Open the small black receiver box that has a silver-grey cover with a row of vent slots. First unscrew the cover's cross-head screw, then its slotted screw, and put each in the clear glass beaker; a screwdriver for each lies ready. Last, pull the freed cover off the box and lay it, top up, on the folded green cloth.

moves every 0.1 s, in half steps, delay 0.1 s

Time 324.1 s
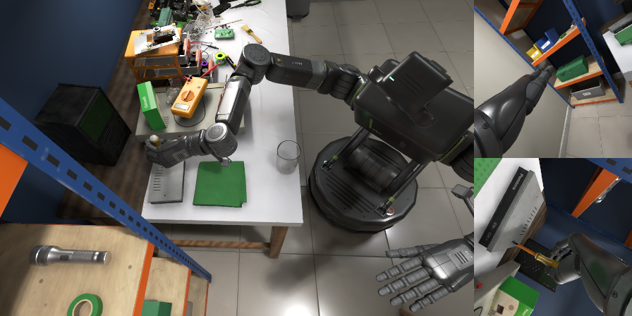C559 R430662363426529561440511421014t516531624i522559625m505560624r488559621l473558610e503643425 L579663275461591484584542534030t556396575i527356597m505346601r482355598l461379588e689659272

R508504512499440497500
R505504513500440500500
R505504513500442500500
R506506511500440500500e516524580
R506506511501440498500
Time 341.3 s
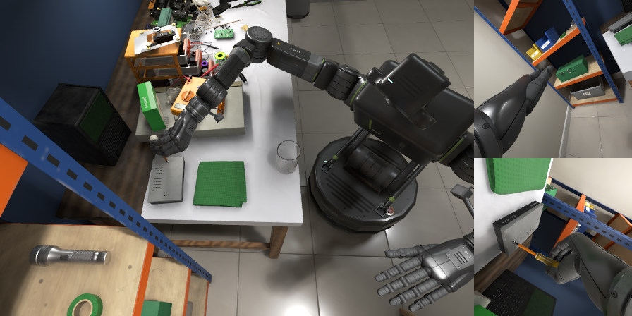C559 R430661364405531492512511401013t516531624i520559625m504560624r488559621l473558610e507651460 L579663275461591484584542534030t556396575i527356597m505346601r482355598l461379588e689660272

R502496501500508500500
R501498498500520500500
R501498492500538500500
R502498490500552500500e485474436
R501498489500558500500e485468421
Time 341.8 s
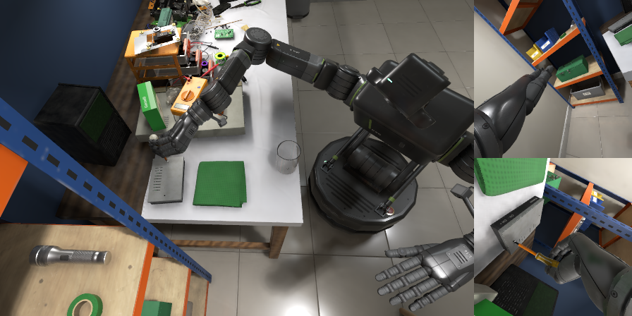C559 R430661364405532509495511401013t516531624i520559625m504560624r488559621l473558610e506650457 L579663276461591484584542534030t556396575i527356597m505346601r482355598l461379588e689660272

R498498490500560500500e487468408
R495498491499562502500e489474398
R496498494499562502500e494476392
R494498493499562502500
R494498493500562500500
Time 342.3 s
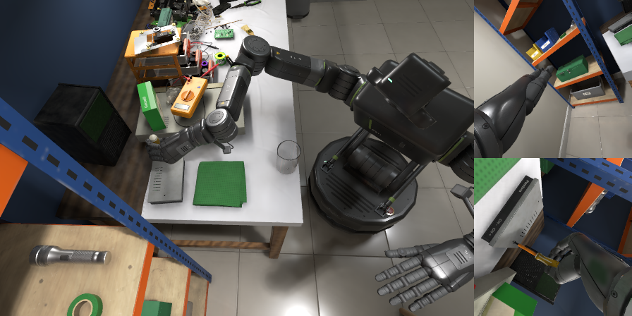C559 R429661364422531554447511416013t516531624i520559625m504560624r488559621l473558610e503643435 L579663275461591484584542534030t556396575i527356597m505346601r482355598l461379588e689660272

R494498493500560500500
R494498495500560500500
R493498497501554503500
R493498497501550503500
R494498499500542500500
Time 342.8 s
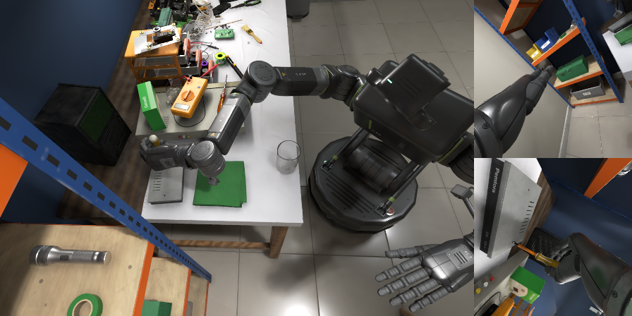C559 R429661363457531585413511452013t516531624i520559625m504560624r488559621l473558610e506643406 L579663275461591484584542534030t556396575i527356597m505346601r482355598l461379588e689660272

R497498501500530500500
R501500503499516502500
R500502504
R500504504500496500500
R502504505500482500500
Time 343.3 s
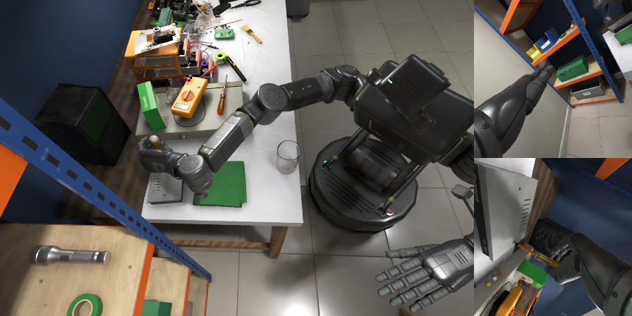C559 R429661363473531591406511468013t516531624i520559625m504560624r488559621l473558610e512648388 L579663275461591484584542534030t556396575i527356597m505346601r482355598l461379588e689660272

R504504506500470500500e471470583
R507504510498462499500
R507502508498452499500
R509504509498446499500
R509504509500442500500
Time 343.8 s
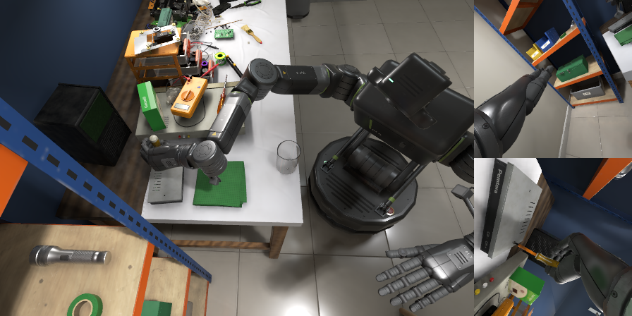C559 R429661363448531579419511442013t516531624i520559625m504560624r488559621l473558610e506642407 L579663275461591484584542534030t556396575i527356597m505346601r482355598l461379588e689660272

R508504510501440498500
R506504511501440498500
R508502512499440497500
R506504511498440499500e504518603
R506504511498440499500e508524598
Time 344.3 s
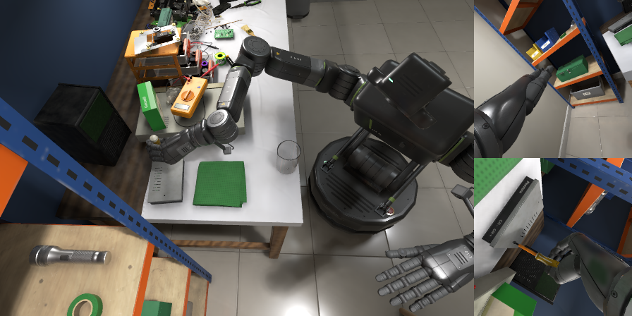C559 R430661364416531545456511411013t516531624i520559625m504560624r488559621l473558610e503644435 L579663275461591484584542534030t556396575i527356597m505346601r482355598l461379588e689660272

R505504513501440498500e510528588
R505504513501440498500e512534580
R502504514501440498500e516526571
R503504512498446499500e513526554
R500502509498468499500e507520532
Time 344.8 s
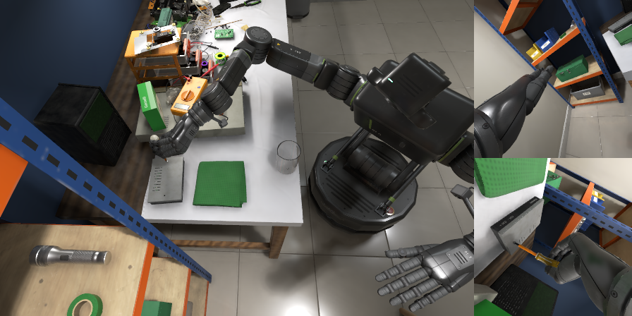C559 R430661364405531501503512401013t516531624i520559625m504560624r488559621l473558610e506649456 L579663275461591484584542534030t556396575i527356597m505346601r482355598l461379588e689660272

Re501514512
hold
R501502503500498500500
hold
hold
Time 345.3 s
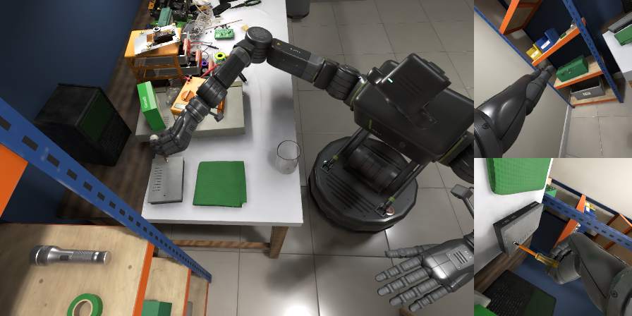C559 R430661364405531492512511401013t516531624i520559625m504560624r488559621l473558610e507652460 L579663275461591484584542534030t556396575i527356597m505346601r482355598l461379588e689660272

R502500501
R502496501500502500500
R503496499500510500500t506542477m501489495r500496499
R503498499500520500500
R502498495500536500500
R500498491500550500500r500495498e486472439
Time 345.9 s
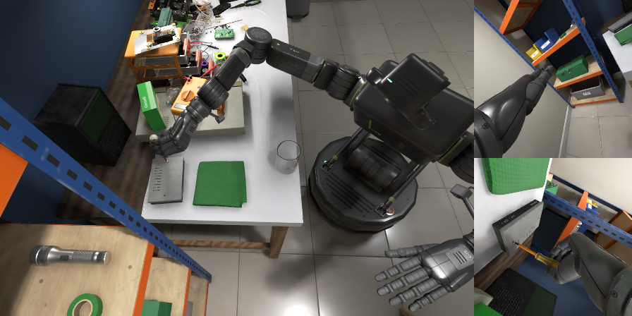C559 R430661364405531498506511401013t516531624i520559625m504560624r488559621l473558610e507651459 L579663275461591484584542534030t556396575i527356597m505346601r482355598l461379588e689660272

R499498488500560500500
R498498490500562500500
R498498490499562502500
R497498492499562502500
R494498493499560502500e500480388
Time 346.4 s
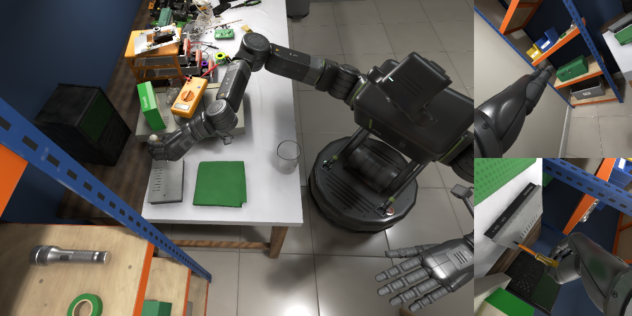C559 R429661364414532541461511409013t516531624i520559625m504560624r488558621l473558610e503645440 L579663275461591484584542534030t556396575i527356597m505346601r482355598l461379588e689660272

R494498495500560500500
R494498495500562500500
R494498495500560500500
R494498495500554500500
R493498497502550501500
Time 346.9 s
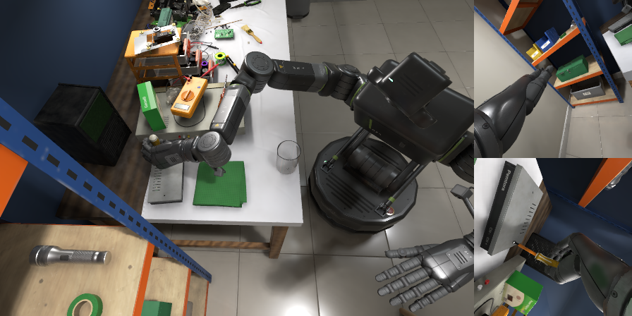C559 R429661363446532578420511440013t516531624i520559625m504560624r488558621l473558610e505643412 L579663275461591484584542534030t556396575i527356597m505346601r482355598l461379588e689660272

R494498499501542503500
R497498501499530502500
R500500504499516502500
R500502504500506500500
R500504504500496500500t504542477r501495498
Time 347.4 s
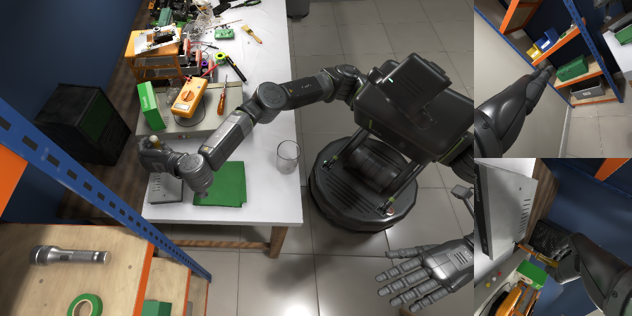C559 R429661363473531591406511468013t516531624i520559625m504560624r488558621l473558610e512648389 L579663275461591484584542534030t556396575i527356597m505346601r482355598l461379588e689660272

R503504503500480500500
R506504507500468500500
R507502510500462500500e467476601
R507502508498454499500e473474602
R507504508498446499500
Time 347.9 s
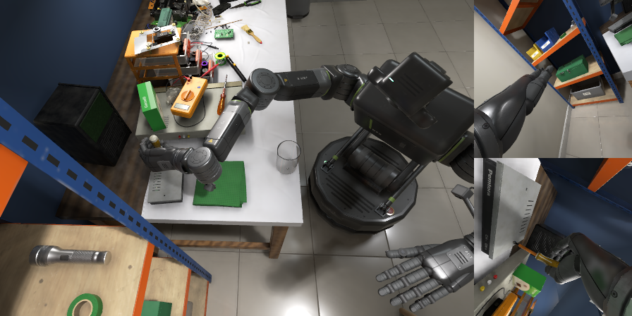C559 R429661363458531585412511453013t516531624i520559625m504560624r488559621l473558610e507644403 L579663275461591484584542534030t556396575i527356597m505346601r482355598l461379588e689660272

R508502510498442499500
R510504511501442498500
R508504510501440498500
R508504512501440498500
R505504513498440499500
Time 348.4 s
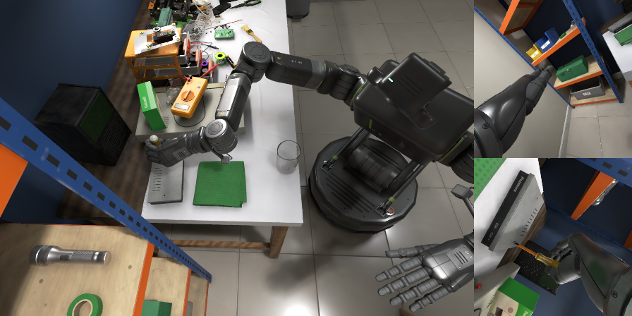C559 R430661363424531557443511419013t515531624i520559625m504561624r488559621l473558610e503643430 L579663275461591484584542534030t556396575i527356597m505346601r482355598l461379588e689660272

R506504511499440497500e508526598
R505504513501440498500e512524589
R505504513501440498500e516524582
R504504515501440498500e516524571
R503504512498446499500e515520555
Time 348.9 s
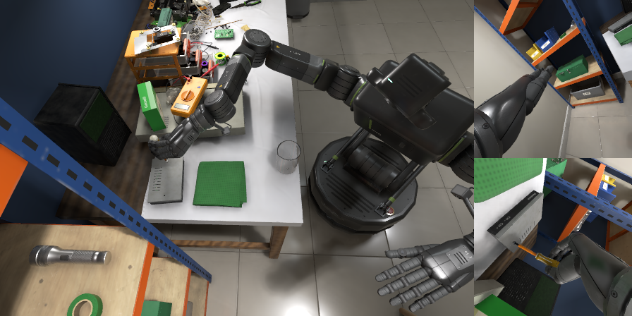C559 R430661364406531515488512401013t515531624i520560625m504561624r488559621l473558610e505648453 L579663275461591484584542534030t556396575i527356597m505346601r482355598l461379588e689660272

R500502509498466499500
hold
hold
hold
R503500503
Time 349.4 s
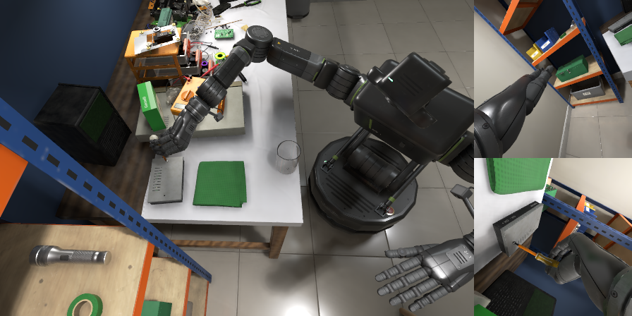C559 R430661364405531491513511401013t515531624i520559625m504561624r488559621l473558610e507651460 L579663275461591484584542534030t556396575i527356597m505346601r482355598l461379588e689660272

R503496503500502500500
R502496501500508500500
R502498496500520500500
R503498493500536500500
R502498490500552500500
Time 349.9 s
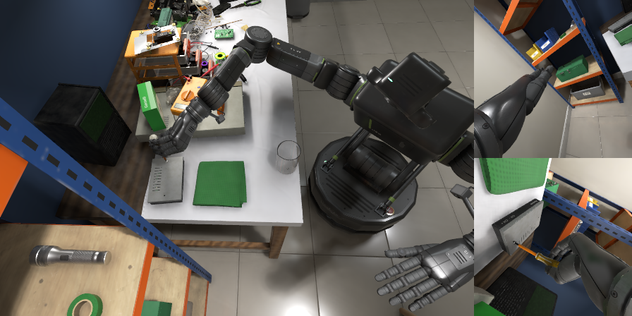C559 R430661364405532500504511401013t516531624i520560625m504561624r488559621l473558610e507650459 L579663275461591484584542534030t556396575i527356597m505346601r482355598l461379588e689660272

R501498489500560500500
R498498490499562502500e487470408
R497498492499560502500e491468399
R496498494500562500500
R494498493500562500500
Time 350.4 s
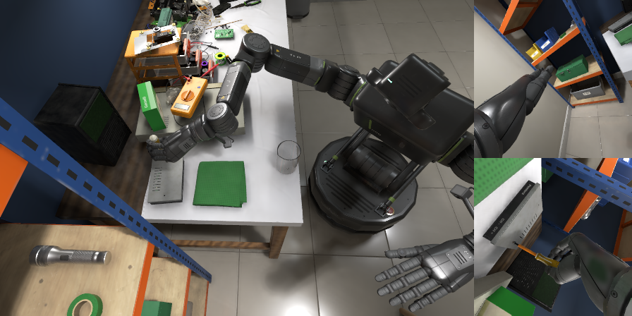C559 R429661364416531545456511411013t515531624i520559625m504561624r488559621l473558610e504644441 L579663275461591484584542534030t556396575i527356597m505346601r482355598l461379588e689660272

R494498493500560500500
R494498493502560501500
R494498495500560500500
R493498497500556500500
R494498499500550500500
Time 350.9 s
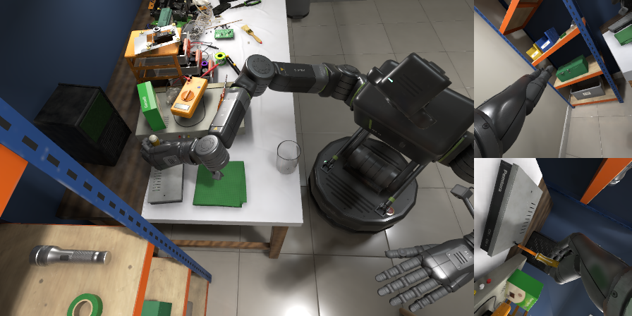C559 R429661363450532581418511444013t515531624i520559625m504561624r488559621l473558610e505642412 L579663275461591484584542534030t556396575i527356597m505346601r482355598l461379588e689660272

R496498500502540501500
R497498501501528503500
R499500502499516502500
R500502504500508500500
R500504504500496500500
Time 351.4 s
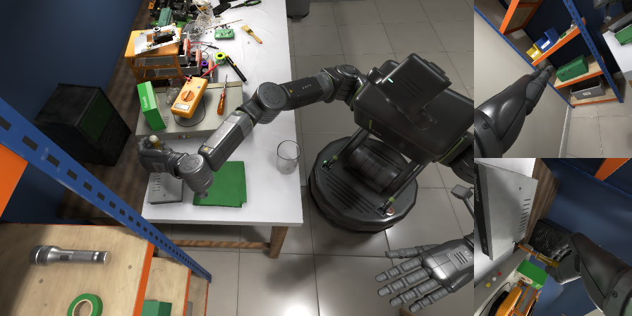C559 R429661363473531591406511468013t515531624i520559625m504561624r488559621l473558610e512648389 L579663275461591484584542534030t556396575i527356597m505346601r482355598l461379588e689660272

R502504505500480500500
R506504507500468500500e466470590
R507502508500460500500
R507504508500452500500
R509504509498444499500
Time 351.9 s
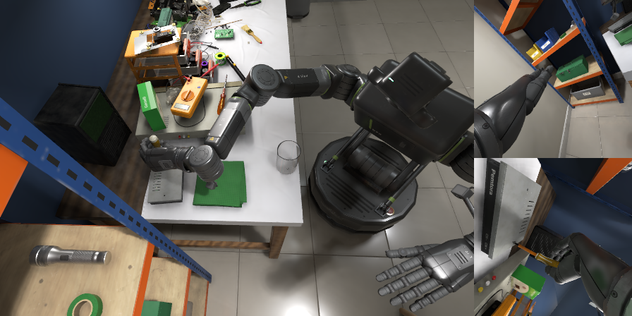C559 R429661363454530584414511449013t515531624i520559625m504561624r488559621l473558610e507643402 L579663275461591484584542534030t556396575i527356597m505346601r482355598l461379588e689660272

R508502510499442497500
R508502510499440497500e488500613
R508504510499440497500t506542478i499471485
R508504510498440499500
R508504512500440500500
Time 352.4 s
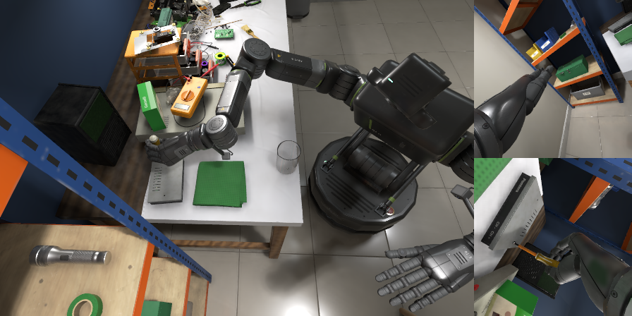C559 R430661363421531553448511415013t515531624i521559625m504561624r488559621l473558610e503642431 L579663275461591484584542534030t556396575i527356597m505346601r482355598l461379588e689660272

R505504513501440498500
R505504513501440498500
R505504513499440497500e516526582
R505506513499440497500
R503504512498448499500
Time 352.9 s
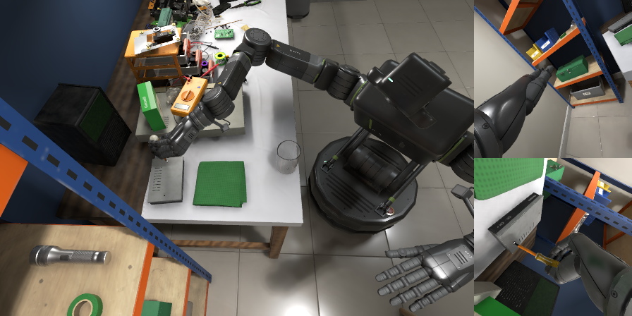C559 R430661364405531509494511401013t516531624i521559625m504561624r488559621l473558610e505649453 L579663275461591484584542534030t556396575i527356597m505346601r482355598l461379588e689660272

R500504509500468500500
R500504504500488500500
hold
hold
R501500503502500496500
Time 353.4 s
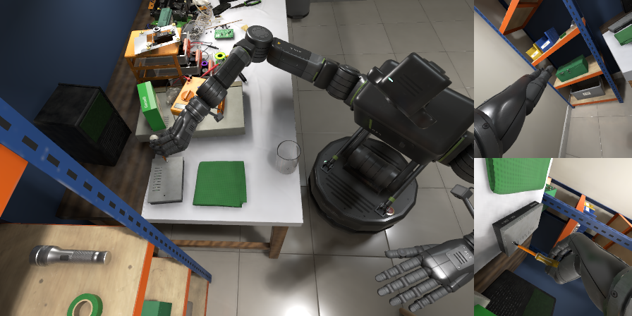C559 R430661364405531492512511401013t516531624i521559625m504561624r488559621l473558610e507651460 L579663275461591484584542534030t556396575i527356597m505346601r482355598l461379588e689660272

R500496500502500495500
R499496497502508495500
R502498496501520498500
R502498495500538500500
R501498492500550500500
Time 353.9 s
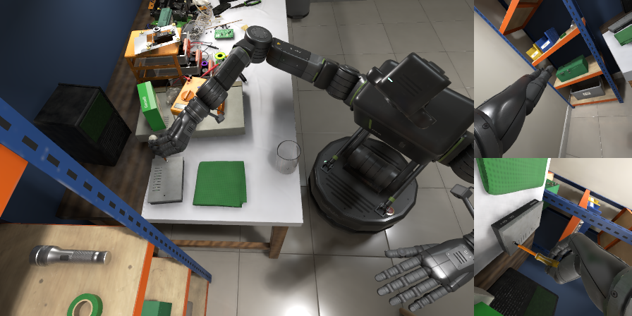C559 R430661364406534501504512401013t516531624i521559625m504560624r488559621l473558610e507649458 L579663275461591484584542534030t556396575i527356597m505346601r482355598l461379588e689660272

R498498490500558500500
R497498492500562500500
R497498492499562502500
R497498492499562502500e497472391
R494498493500560500500
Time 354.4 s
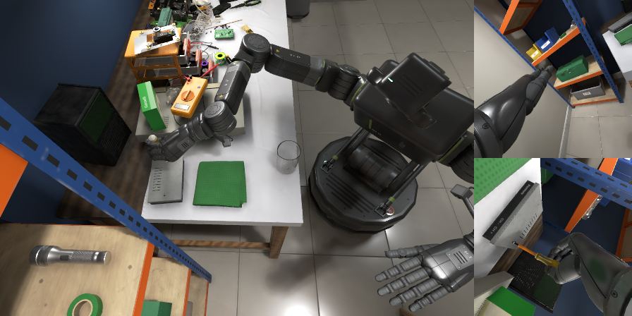C559 R429661364417534545456512411013t516531624i521559625m504560624r488559621l473558610e503644440 L579663275461591484584542534030t556396575i527356597m505346601r482355598l461379588e689660272

R494498493500560500500
R494498495500560500500
R494498495502560501500
R493498497502554501500
R495498498500550500500
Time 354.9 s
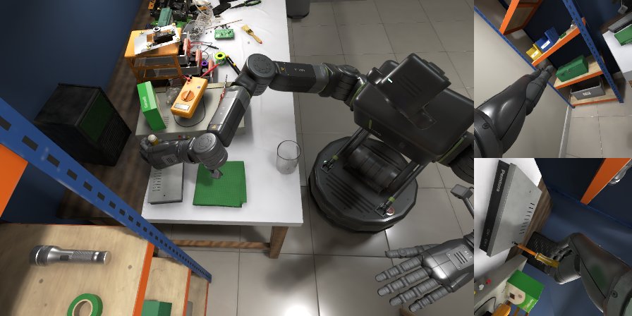C559 R428661363450533580418512444013t516531624i521559625m504560624r488559621l473558610e505642412 L579663275461591484584542534030t556396575i527356597m505346601r482355598l461379588e689660272

R496498500500542500500
R497498501499530502500
R499500502499516502500
R500502504499506502500
R500504504500498500500
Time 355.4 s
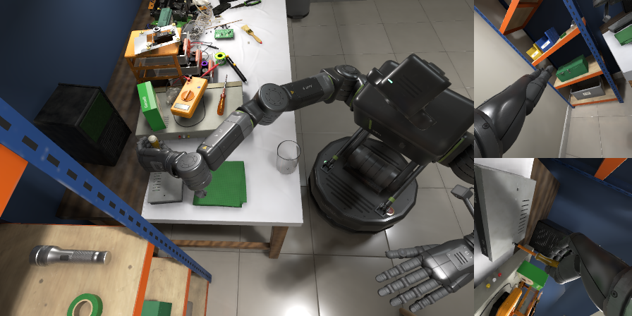C559 R428661363474534590406512468013t516531624i521559625m504560624r488559621l473558610e513648388 L579663275461591484584542534030t556396575i527356597m505346601r482355598l461379588e689660272

R502504505500484500500
R505504504500472500500
R507504508500466500500e467472593
R507504508500460500500e474474596
R507504508499450497500
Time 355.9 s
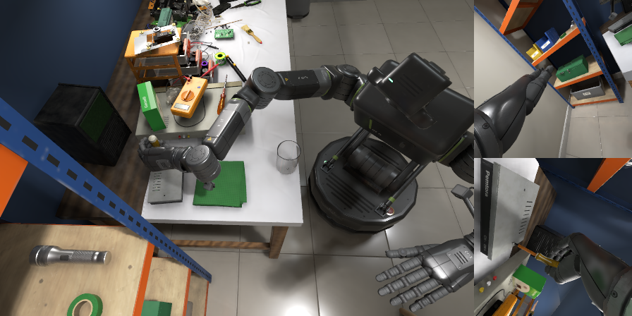C559 R428661363458533585413511452013t516531624i521559625m504561624r488559621l473558610e508644400 L579663275461591484584542534030t556396575i527356597m505346601r482355598l461379588e689660272

R508504510499442497500
R508504510499440497500
R508504510498442499500
R507504510499442497500
R506504511501440498500e500518601
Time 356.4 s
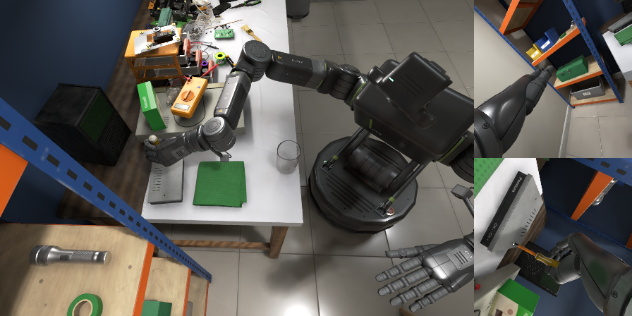C559 R429661363424533556444511418013t516531624i521559625m504560624r488559621l473558610e503642427 L579663275461591484584542534030t556396575i527356597m505346601r482355598l461379588e689660272

R506504511501440498500e506518597
R508504512500440500500
R507504514498442499500
R504506515499442497500
R503504512501442498500
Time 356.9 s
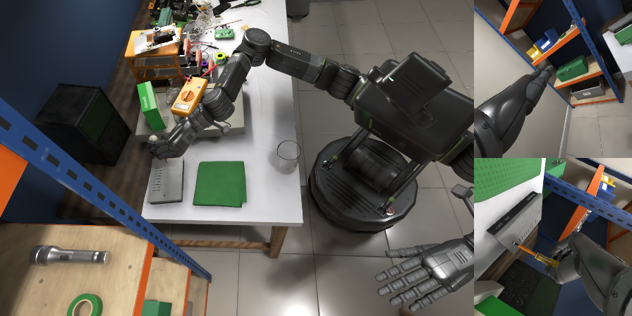C559 R430661364407533514489512401013t516531624i521559625m504560624r488559621l473558610e505647451 L579663275461591484584542534030t556396575i527356597m505346601r482355598l461379588e689660272

R499504511500458500500i498470484
hold
hold
hold
hold
R501500503
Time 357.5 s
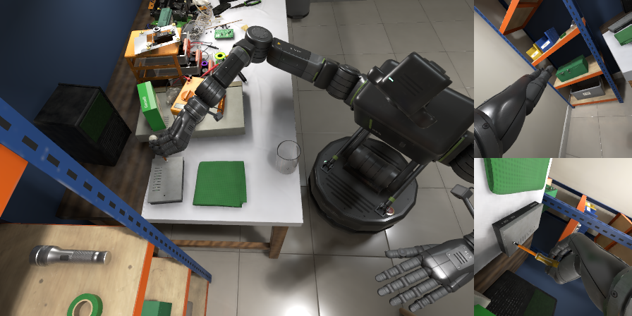C559 R430661364406533492512512401013t516531624i521559625m504560624r488559621l473558610e507651459 L579663275461591484584542534030t556396575i527356597m505346601r482355598l461379588e689660272

R503496503
R502496501501508498500
R503498499500520500500
R502498495500538500500
R501498492500552500500
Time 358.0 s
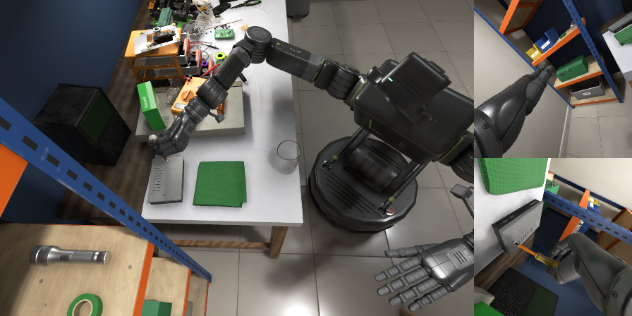C559 R430661364406534500504512401013t516531624i521559625m504560624r488558621l473558610e507650458 L579663275461591484584542534030t556396575i527356597m505346601r482355598l461379588e689660272

R499498488500560500500
R496498489499560502500
R497498492499560502500
R496498494500560500500e495474390
R496498494500562500500
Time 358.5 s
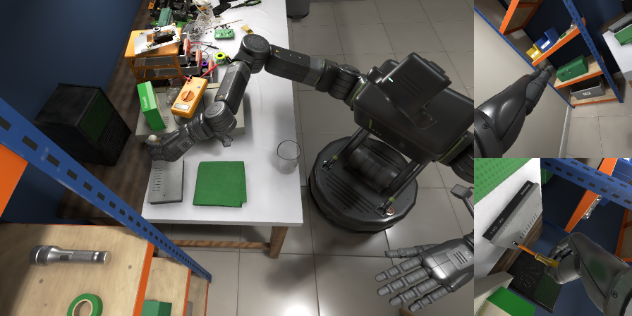C559 R429661364417534545456512411013t516531624i521559625m504560624r488558621l473558610e503645440 L579663275461591484584542534030t556396575i527356597m505346601r482355598l461379588e689660272

R494498493500562500500
R494498493500560500500
R494498495502558501500
R493498497502554501500
R493498497500548500500
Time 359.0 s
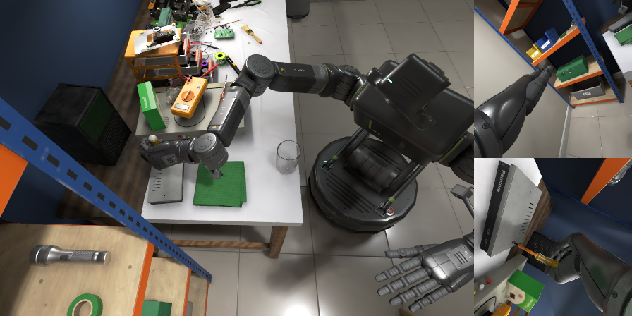C559 R428661363450533580418512444013t516531624i521559625m504560624r488558621l473558610e505642412 L579663275461591484584542534030t556396575i527356597m505346601r482355598l461379588e689660272

R495498498500542500500
R497498501499530502500
R501500503499516502500
R500502504500506500500
R500504504500496500500
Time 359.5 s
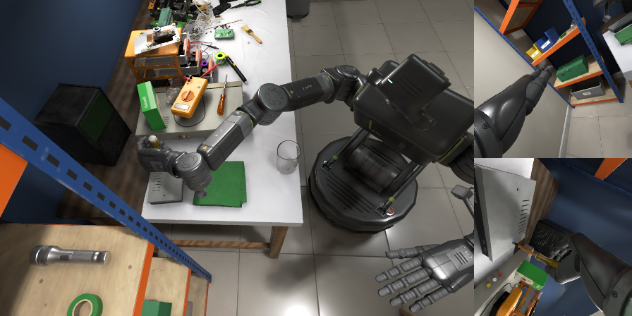C559 R428661363474534590406512468013t516531624i521559625m504560624r488558621l473558610e512648388 L579663275461591484584542534030t556396575i527356597m505346601r482355598l461379588e689660272

R503504503500484500500
R506504507500472500500e465474583
R506504507500466500500e470470590
R507504508498456499500
R508504506499448497500
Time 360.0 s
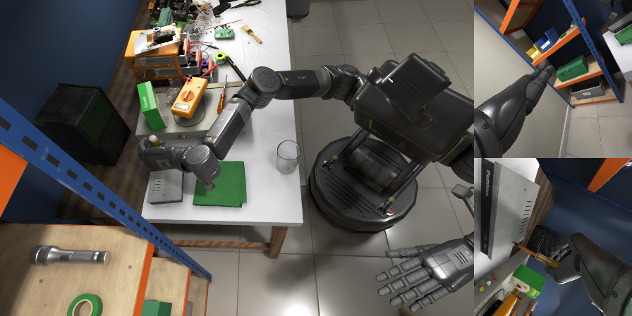C559 R428661363458532585413511452013t516531624i521559625m504560624r488558621l473558610e508644400 L579663275461591484584542534030t556396575i527356597m505346601r482355598l461379588e689660272

R509504509499442497500
R508504510498440499500
R508504510498440499500t505541479
R508504510501440498500
R507504510501440498500e501520604
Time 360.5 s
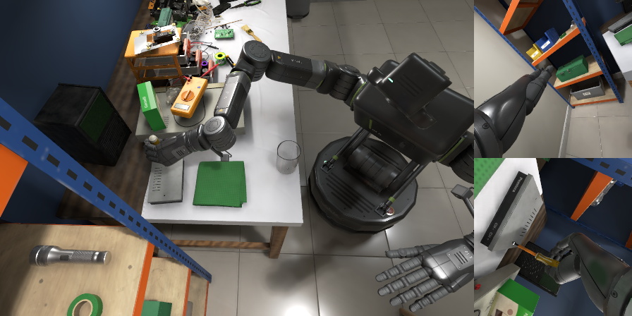C559 R429661363424533556444511418013t516532624i521560625m504561625r488559622l473558610e503642428 L579663275461591484584542534030t556396575i527356597m505346601r482355598l461379588e689660272

R506504511499438497500e505522599
R505504513499438497500e510526595
R505504513498438499500e512528585
R506506511500438500500
R504504511500440500500
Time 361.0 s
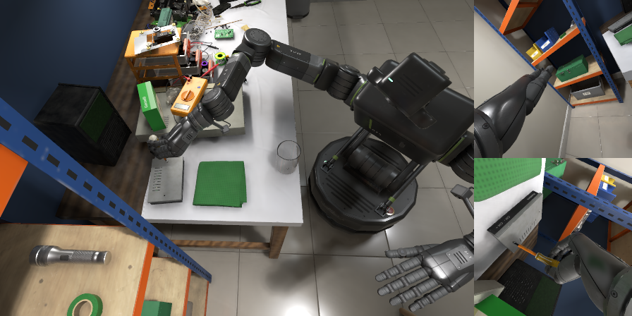C559 R430661364407533514490512401013t516532624i521560626m504561625r488559622l473558610e505647451 L579663275461591484584542534030t556396575i527356597m505346601r482355598l461379588e689660272

R502504510498458499500
hold
hold
hold
hold
R502500501
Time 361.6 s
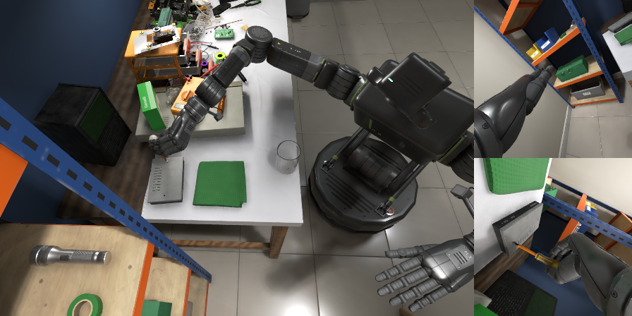C559 R430661364406533493512511401013t517532624i521560626m504561625r488559622l473558610e507651459 L579663275461591484584542534030t556396575i527356597m505346601r482355598l461379588e689660272

R502496501
R503496499500506500500t503540480i499469483r501494498
R503498497500518500500
R503498493500536500500
R501498492500550500500t504542479r500495498
